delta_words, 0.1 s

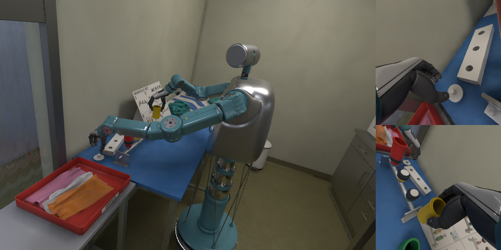R -110 518 1298, -2 100 0, -98 -2 -17, 40, tips 15 17 124, 21 73 125, 4 71 125. L -356 647 974, -8 99 7, 79 10 -61, 41, tips 15 -19 124, 21 -75 125, 4 -75 125. Base. Camera 724, 7 41 91, 98 -17 0

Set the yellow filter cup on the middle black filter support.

R left 14 up 2 near 32 ccw 2 tipleft 1 close 15t501520496i499486497m500492497 L right 0t500500500i500501500m500500500 B500500500
